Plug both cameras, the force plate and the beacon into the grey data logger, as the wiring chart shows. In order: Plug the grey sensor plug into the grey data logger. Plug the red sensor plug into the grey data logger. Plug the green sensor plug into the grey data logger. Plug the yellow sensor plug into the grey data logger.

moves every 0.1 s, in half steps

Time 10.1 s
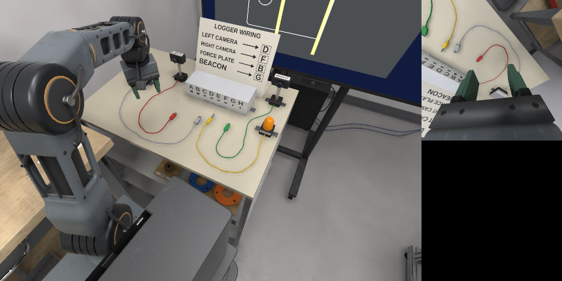C553 R447622390499600499408499462053e438553307

R562560528502560500500
R562560528500560498500
R562558528500560498500
R560558528502560500500
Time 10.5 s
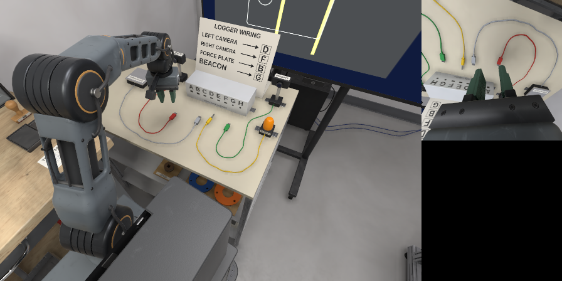C553 R461636396500600499400500508028e443557317

R562558528502560500500
R562560528500556500500
R562560530500548500500
R562560530502530500500
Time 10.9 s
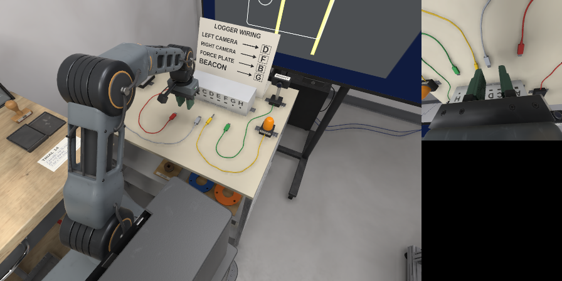C553 R475649403499600499411500546028e450565328

R555554527
R540538518
R522522510
R509508505
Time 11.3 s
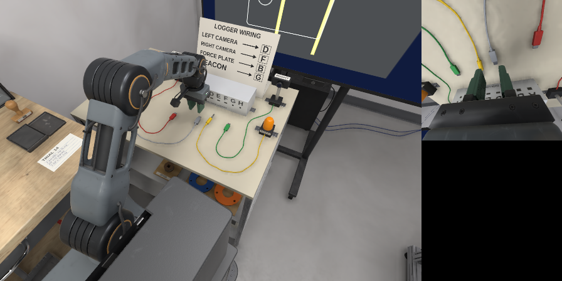C553 R483657406499600500412499547028e455571334

R502502502
hold
R500500500
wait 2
R498514498500496500500
R493530497500494500500
